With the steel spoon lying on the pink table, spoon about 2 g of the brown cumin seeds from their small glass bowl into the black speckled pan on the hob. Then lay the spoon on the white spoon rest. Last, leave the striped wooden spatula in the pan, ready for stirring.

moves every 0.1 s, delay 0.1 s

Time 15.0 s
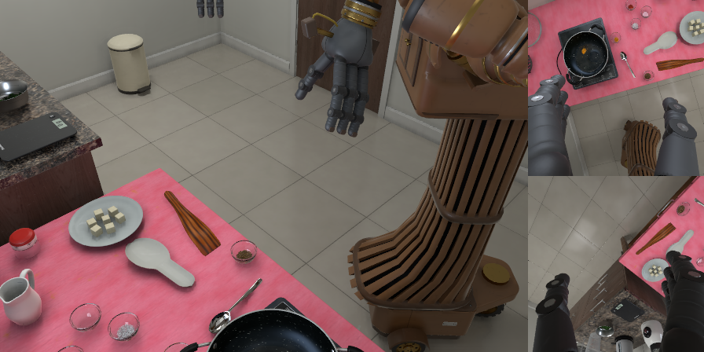C539 R468597545500600500496500400126t500425645i523574647m500574647r477574647e543567575 L523602423465590475462511592126t500576645i523426647m500426647r477426647e615581401

hold
Li500498499r500498499
Li500490495r500490495
Li500486493r500486493
Li500480489r500480489
Li500485491r500485491
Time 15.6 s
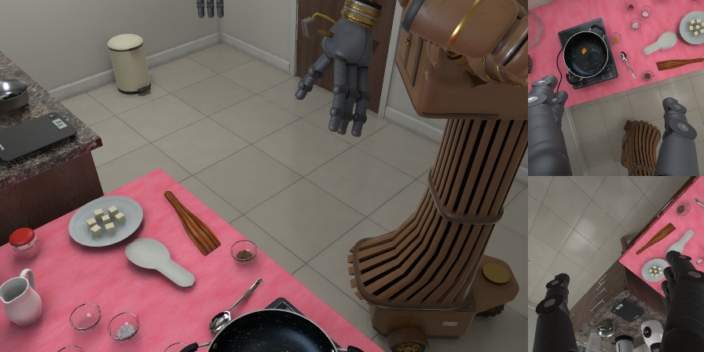C539 R468597545500600500496500400126t500425645i523574647m500574647r477574647e543567575 L523602423465590475462511592126t500576645i523412640m500426647r477412640e615581401

Li500487491r500487491
Li500491493r500491493
hold
Lt500499500m500501500
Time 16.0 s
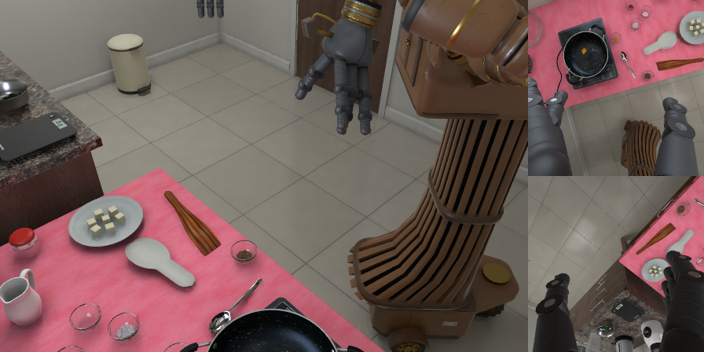C539 R468597545500600500496500400126t500425645i523574647m500574647r477574647e543567575 L524602423465590475462511592126t500576645i523399630m500426647r477399630e615581401

L496500505503501501500t500491500m500509500
L490502512508503503500t500488500m500512500
L490502512508503504500t500489500m500511500
R500499500 Lt500491499m500511499
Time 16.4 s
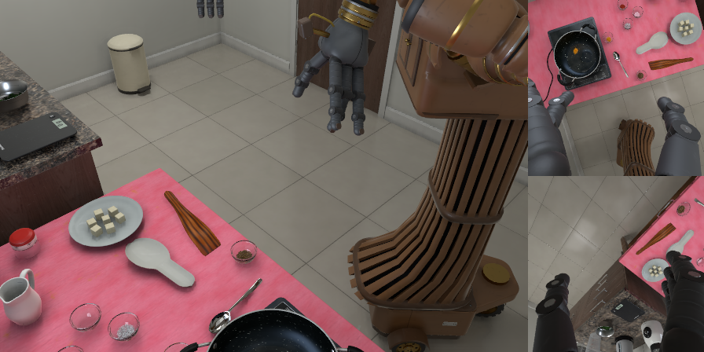C539 R468597546500600500496500400126t500425645i523574647m500574647r477574647e543569575 L520602427461590483465502594110t500565645i523398630m500438647r477398630e614582401

Re502495500 Lt500493500m500511500
Lt500494500m500511500
Lt500494499m500512499
Lt500493499m500512495
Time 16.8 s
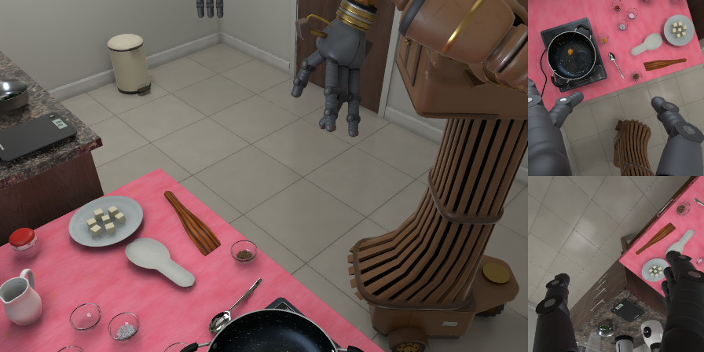C539 R468597545500600500496500400126t500425645i523574647m500574647r477574647e543567575 L520603427460590484465501594092t500558646i523398630m500449647r477398630e613584400

Lt500492499m500512490
Lt500491500m500513486
L500500500t500491499m500512489
L500501500500501500500t500491495m500511493
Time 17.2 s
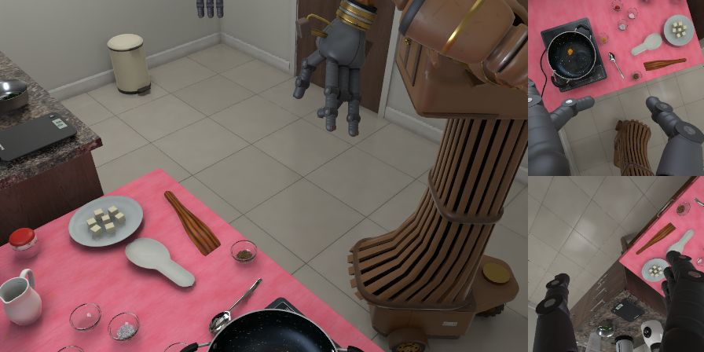C539 R468597545500600500496500400126t500425645i523574647m500574647r477574647e543567575 L520603427460590484465501594066t500550645i523398630m500467635r477398630e613584400

L499502502500502500500t500490492m500510498
L497503503501503499500t500490489m500506500
L495505503502505499500t500488488m500505500
L494506505503506499500t500490491
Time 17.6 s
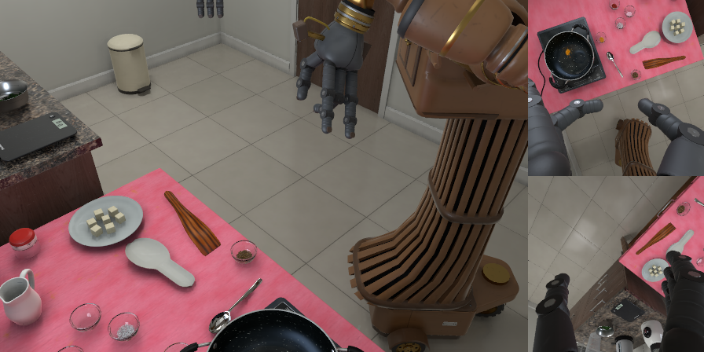C539 R468597546500600500496500400126t500425645i523574647m500574647r477574647e543567575 L519604428460591487469500595040t500535634i523398630m500477631r477398630e612585400

L493509506503507499500t500492495
L492510506503508499500t500494499
L491511508504510500500t500495501
L490513509505511500500t500495501e493511498
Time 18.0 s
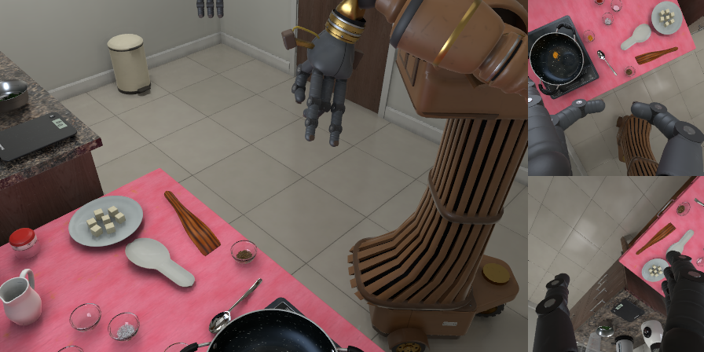C539 R468597546500600500496500400126t500425645i523574647m500574647r477574647e543567575 L515609431461592497482495598030t500527629i523398630m500479631r477398630e610588399

Re500500500 L488515509505512500500e495505500
L488516510505512500500e494508499
L488516511507513501500e492514499
L487518511507514502500e492516499
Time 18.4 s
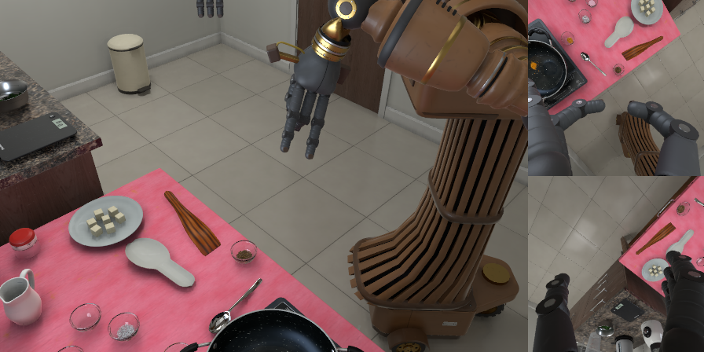C539 R468597546500600500496500400126t500425645i523574647m500574647r477574647e543568575 L510616436462592513501487599027t500523629i523398630m500479631r477398630e607591399

Re501498500 L486519512507514503500e492516499
L485521512508514503500e493518499
L485521512509514504500e494519500
L485521513510514506500e493521500
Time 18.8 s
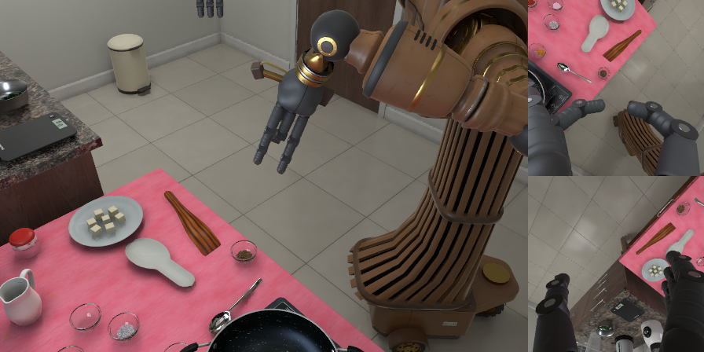C539 R468597545500600500496500400126t500425645i523574647m500574647r477574647e543567575 L504624441462588529520477595026t500523629i523398630m500479631r477398630e605597399

L483522514511513508500e494523500
L482523516513512510500e495525501
Re501498500 L481521518516510512500e496527502
L479516522520506513500e497530503
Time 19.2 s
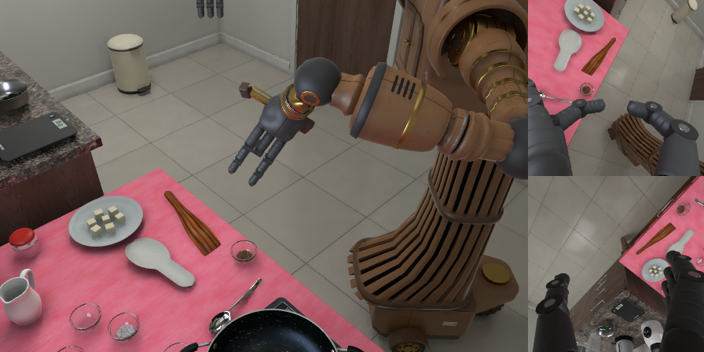C539 R468597545500600500496500400126t500425645i523574647m500574647r477574647e543568575 L496634448460575552542464583026t500523629i523398630m500479631r477398630e602607399

L478508524523501514500
L477499522526496513500
L477490518528491510500
L477486512530488508500
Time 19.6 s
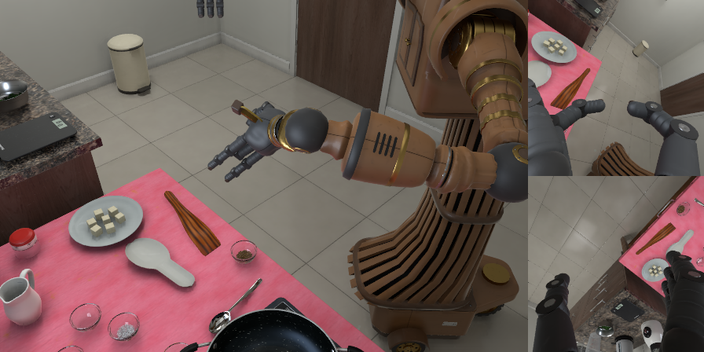C539 R468597545500600500496500400126t500425645i523574647m500574647r477574647e543568575 L485635459445538575550443565026t500523629i523398630m500479631r477398630e601623401

L478486505530486505500
L477488497530483503500
L477493488530481501500
L478501480529480498500
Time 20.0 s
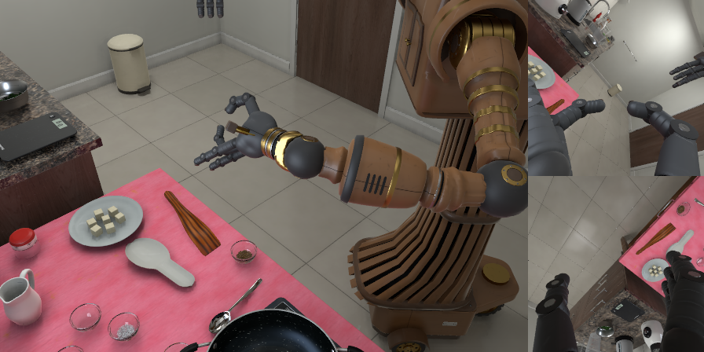C539 R468597545500600500496500400126t500425645i523574647m500574647r477574647e543568575 L476629458429505570541422548026t500523629i523398630m500479631r477398630e602632404

L480511474528478495500
L483521471528477492500
L486532469527478488500
L490542469525478485500
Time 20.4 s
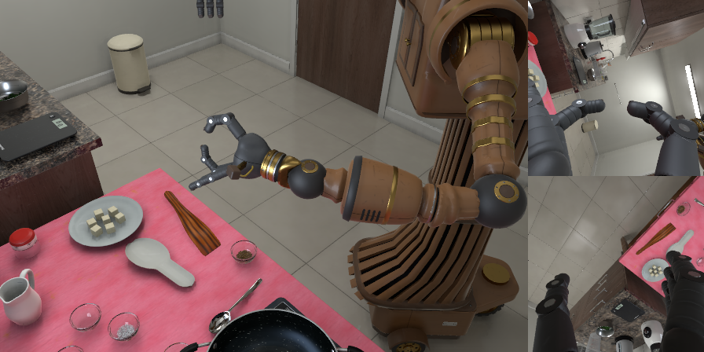C539 R468597545500600500496500400126t500425645i523574647m500574647r477574647e543568575 L466638444408490537517403516026t500523629i523398630m500479631r477398630e605646409

L495551471524478483500
L500558475524480481500
L505560481525482478500
L509558485526483477500
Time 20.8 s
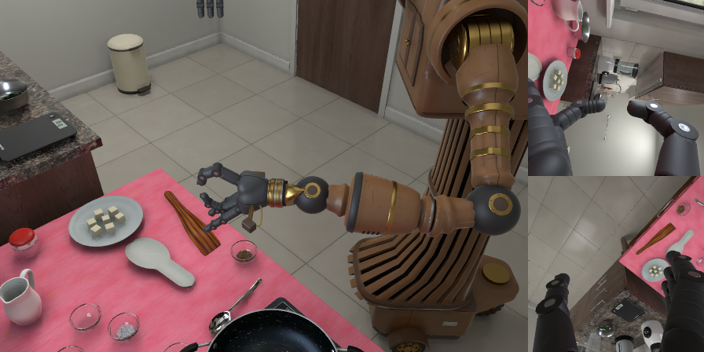C539 R468597545500600500496500400126t500425645i523574647m500574647r477574647e543568575 L466663432401510506489403479026t500523629i523398630m500479631r477398630e608656416

L511553487526482479500
L511545484526481480500
L510538479526479482500
L511533473524476484500
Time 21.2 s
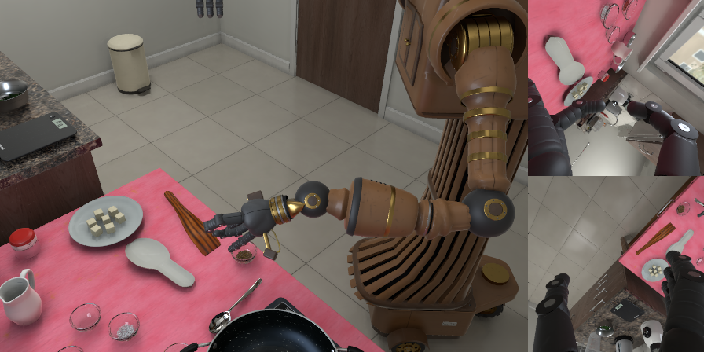C539 R468597545500600500496500400126t500425645i523574647m500574647r477574647e543568575 L470683425408537491475422443026t500523629i523398630m500479631r477398630e609660419

L515529469521474485500
L518525467519473487500
R501500499 L518525468517472488500
R498501500e498505500 L516523471516472489500
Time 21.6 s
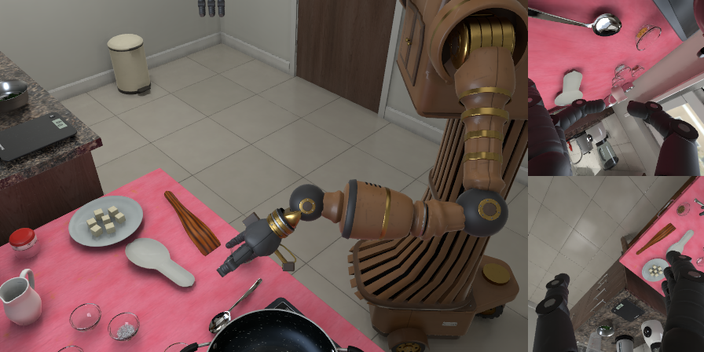C539 R469597546500600500496500400126t500425645i523574647m500574647r477574647e544566575 L478698410428563471494453412026t500523629i523398630m500479631r477398630e605662420

R498500500 L516520476516472490500
L515516482516472492500
L513513489516473493500
L508511497516475493500
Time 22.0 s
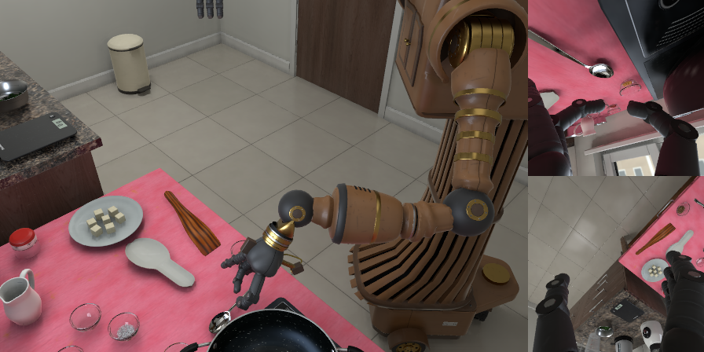C539 R468597545500600500496500400126t500425645i523574647m500574647r477574647e543569575 L485706401451579464528475407026t500523629i523398630m500479631r477398630e599663423

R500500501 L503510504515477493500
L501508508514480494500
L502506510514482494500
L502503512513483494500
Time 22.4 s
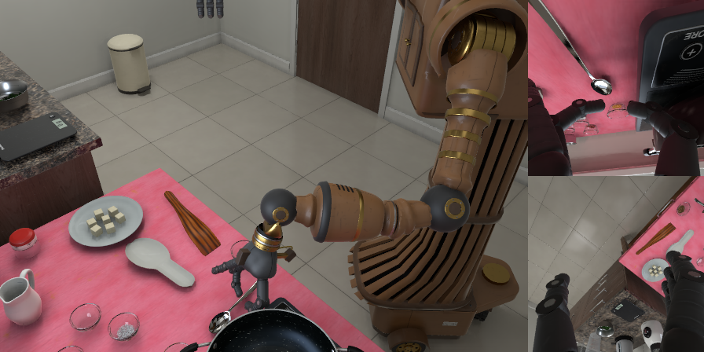C539 R468597545500600500496500400126t500425645i523574647m500574647r477574647e543568575 L486710403468590469552490415026t500523629i523398630m500479631r477398630e592665427

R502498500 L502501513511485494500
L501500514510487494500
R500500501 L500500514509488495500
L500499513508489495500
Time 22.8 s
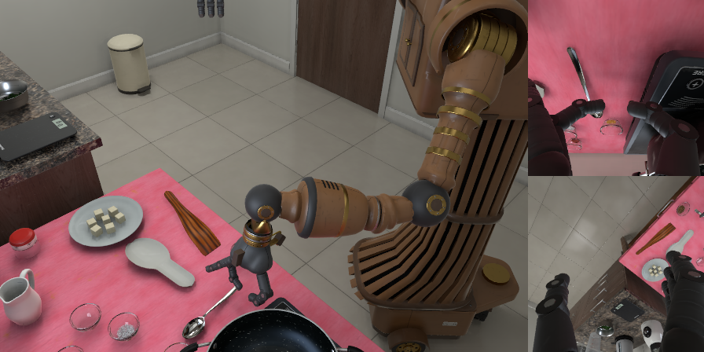C539 R468597546500600500496500400126t500425645i523574647m500574647r477574647e543567575 L487711410483597481571498429026t500523629i523398630m500479631r477398630e581666433

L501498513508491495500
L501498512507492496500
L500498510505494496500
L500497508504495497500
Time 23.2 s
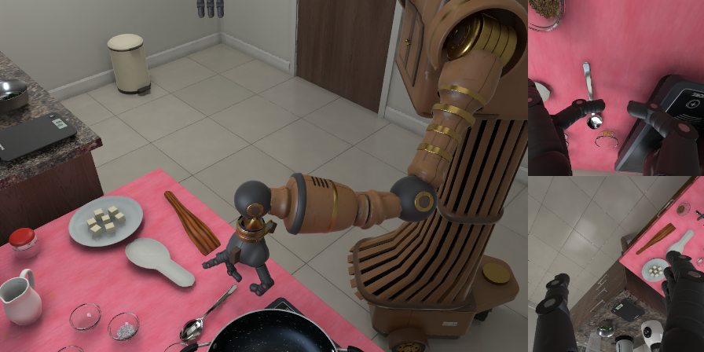C539 R468597546500600500496500400126t500425645i523574647m500574647r477574647e544567575 L487711415491599489578500438026t500523629i523398630m500479631r477398630e577665435

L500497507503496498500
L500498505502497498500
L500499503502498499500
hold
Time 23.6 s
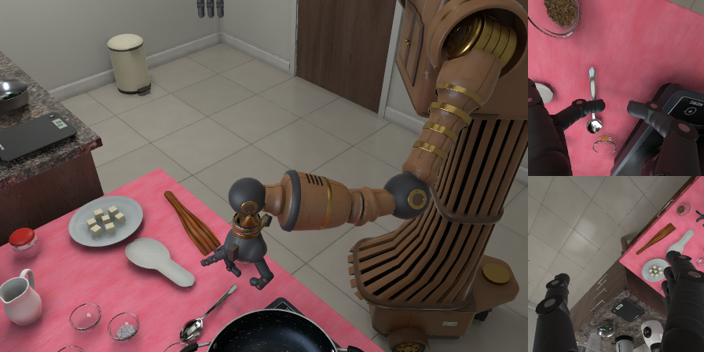C539 R468597546500600500496500400126t500425645i523574647m500574647r477574647e544567575 L487710418495600492582500442026t500523629i523398630m500479631r477398630e574665437

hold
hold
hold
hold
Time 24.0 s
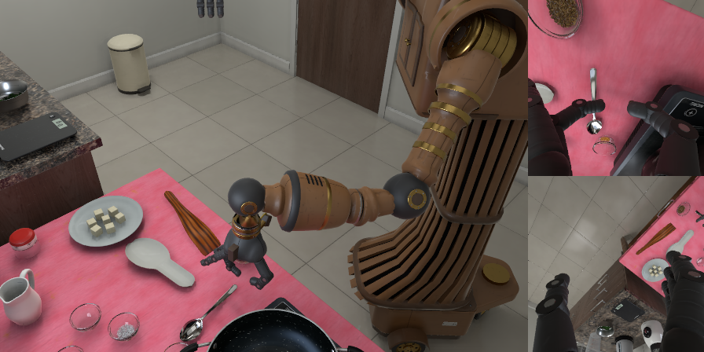C539 R468597546500600500496500400126t500425645i523574647m500574647r477574647e544567575 L487710418495600493582500443026t500523629i523398630m500479631r477398630e574665437

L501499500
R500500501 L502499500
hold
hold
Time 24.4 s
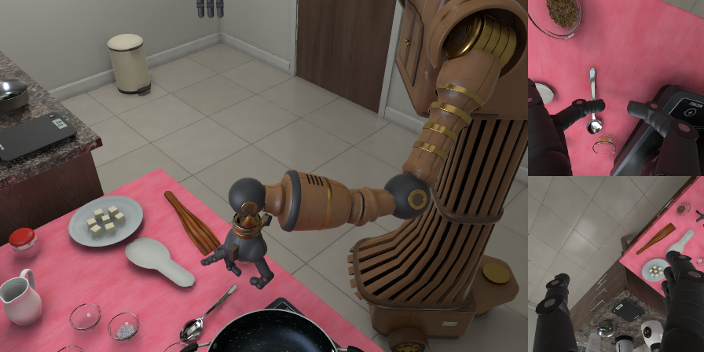C539 R468597546500600500496500400126t500425645i523574647m500574647r477574647e543567575 L487710418495600493582500443026t500523629i523398630m500479631r477398630e574665436

R501499500 L495503499501501501500
L489507497502501503500
L481512496504501506500
L475516495506501509500
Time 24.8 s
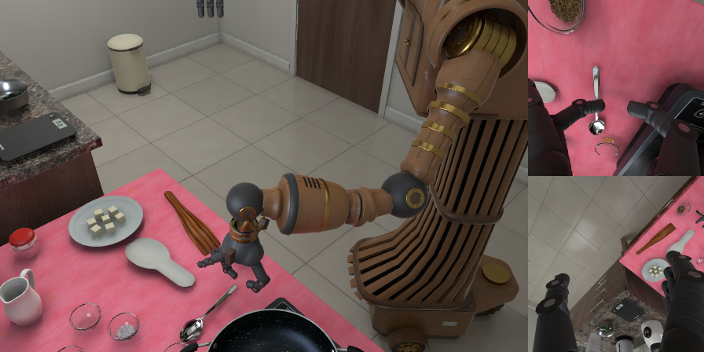C539 R468597546500600500496500400126t500425645i523574647m500574647r477574647e544567575 L482713417490599497581506442026t500523629i523398630m500479631r477398630e572664437

L474519495506501509500
L476519495505501508500
L484518497504501506500
L491516499
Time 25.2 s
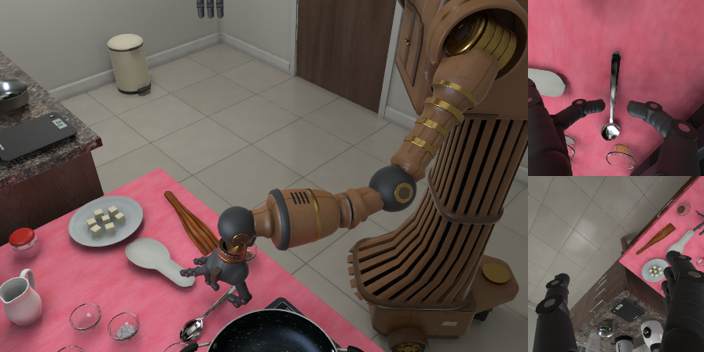C539 R468597545500600500496500400126t500425645i523574647m500574647r477574647e544565575 L473722415480598505579519442026t500523629i523398630m500479631r477398630e566661440

L495512501500500502500
R500500500 L497508501
L499504500
hold
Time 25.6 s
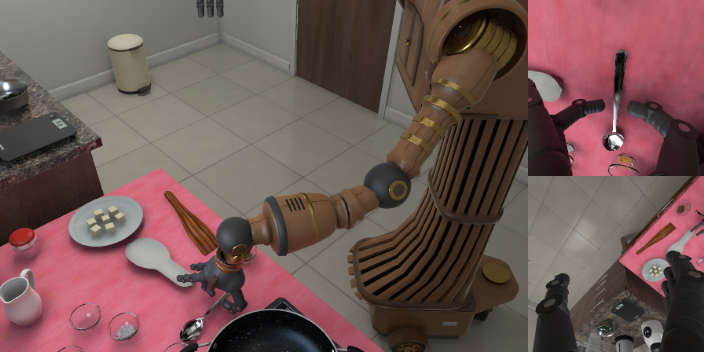C539 R468597546500600500496500400126t500425645i523574647m500574647r477574647e544565575 L471726415478597505579521442026t500523629i523398630m500479631r477398630e564661441

hold
hold
L502498500
L501499499
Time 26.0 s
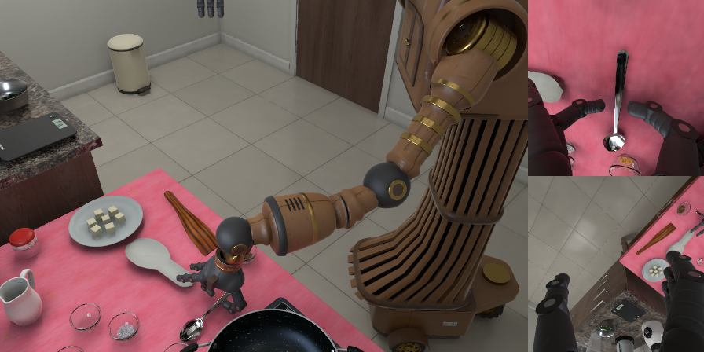C539 R469597546500600500495500400126t500425645i523574647m500574647r477574647e544566575 L471726416478597505578521441026t500523629i523398630m500479631r477398630e564661442

R499501500 L500500498
R499501500 L499500497
hold
hold
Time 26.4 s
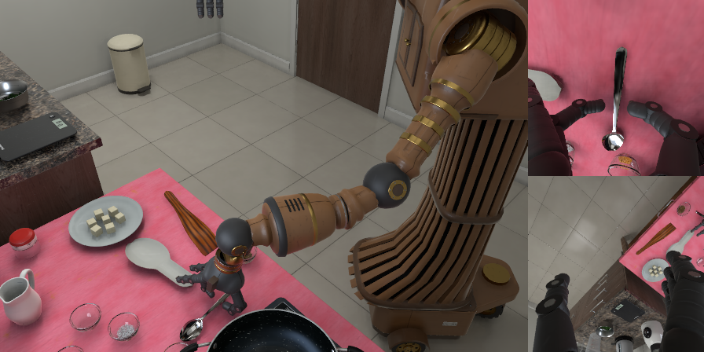C539 R468597545500600500496500400126t500425645i523574647m500574647r477574647e543568575 L471726415478597505579521442026t500523629i523398630m500479631r477398630e564661441

R501499501
hold
L500501501
L499503502
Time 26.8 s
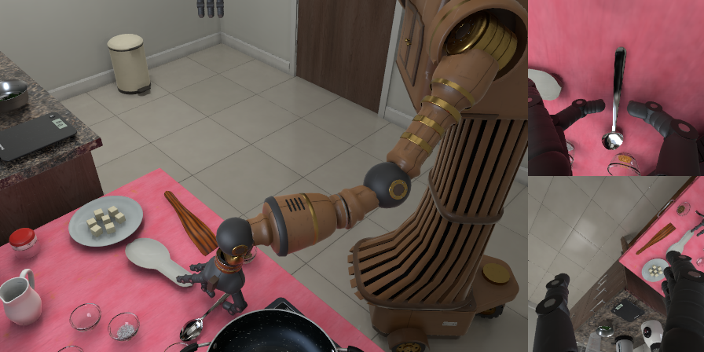C539 R468597546500600500496500400126t500425645i523574647m500574647r477574647e543568575 L471726415478597505579521442026t500523629i523398630m500479631r477398630e564661441

L500504503
L500504502
L500504501
L500504500
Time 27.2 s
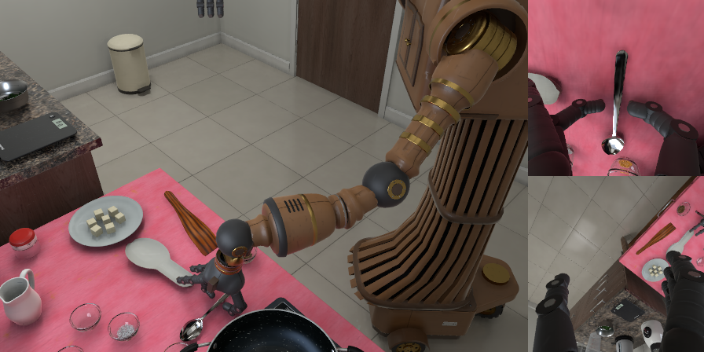C539 R468597546500600500496500400126t500425645i523574647m500574647r477574647e543567575 L471728416478597505579521442026t500523629i523398630m500479631r477398630e563661442

L500505500
L500500500
hold
hold
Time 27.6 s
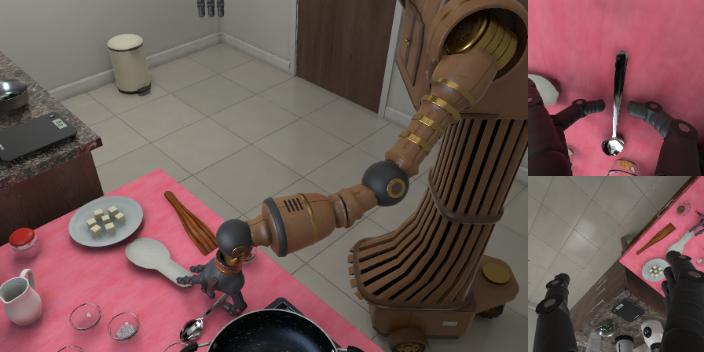C539 R468597546500600500496500400126t500425645i523574647m500574647r477574647e544567575 L471728416478597505579520442026t500523629i523398630m500479631r477398630e563661442

hold
hold
hold
L500499500
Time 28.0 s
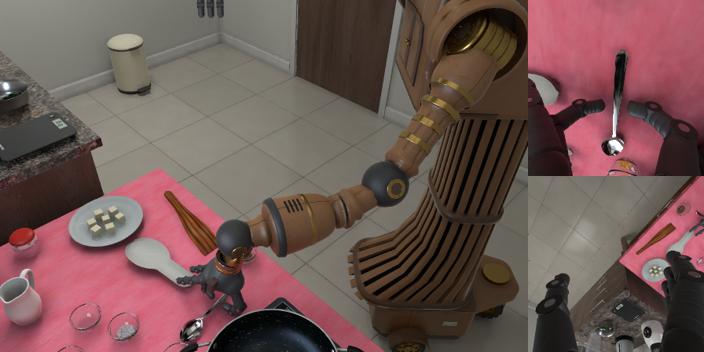C539 R468597546500600500496500400126t500425645i523574647m500574647r477574647e544567575 L471728416478597505579521442026t500523629i523398630m500479631r477398630e563661442

L500498500
hold
L501498500
hold
hold
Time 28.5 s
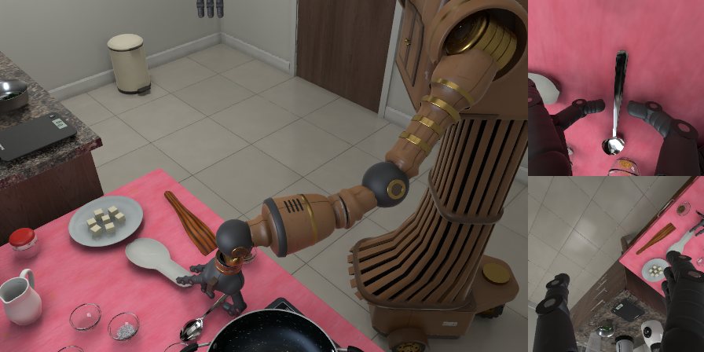C539 R468597546500600500496500400126t500425645i523574647m500574647r477574647e543567575 L471727415478597505579521442026t500523629i523398630m500479631r477398630e564661442

hold
hold
L499500501
L499500502
hold
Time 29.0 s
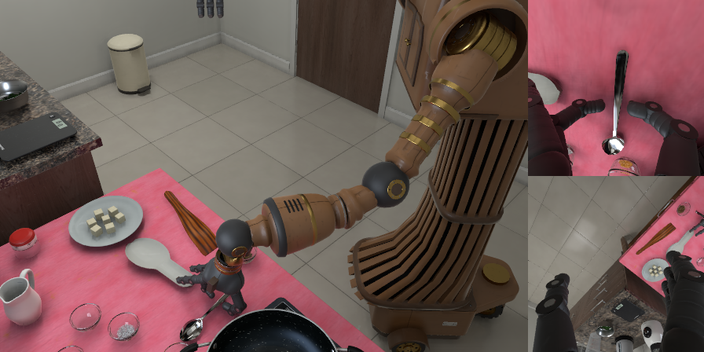C539 R468597546500600500496500400126t500425645i523574647m500574647r477574647e543567575 L471727416478597505579521442026t500523629i523398630m500479631r477398630e564661442

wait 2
L501499500t500497500m500505500
L502500500
Lt500496500m500505500
Lt500496500m500505500
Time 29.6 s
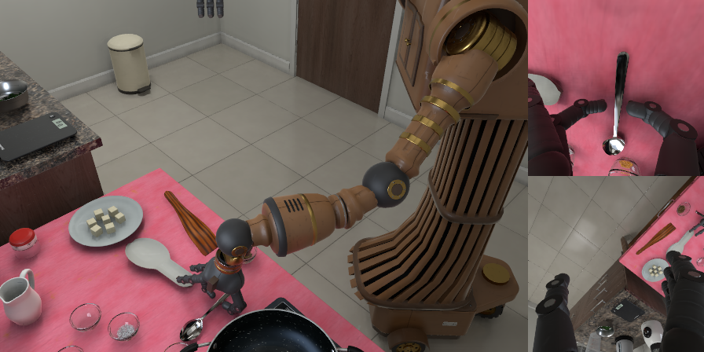C539 R468597546500600500496500400126t500425645i523574647m500574647r477574647e543567575 L471728416478597505579521442020t500521629i523398630m500483631r477398630e564662442

L500499499m500505500
Lt500496500m500505500
L500499500t500496499m500505500
Lt500496499m500505500
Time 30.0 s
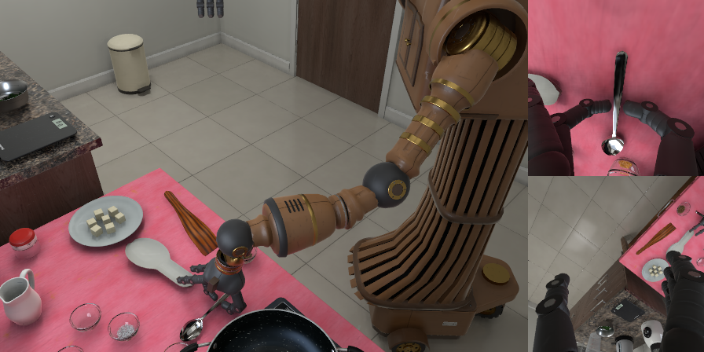C539 R468597546500600500496500400126t500425645i523574647m500574647r477574647e543567575 L471728416478597505579521442011t500517630i523398630m500488631r477398630e564662442

Lt500496499m500505499
Lt500496500m500505500
Lt500496500m500504500
Lt500499499m500503498
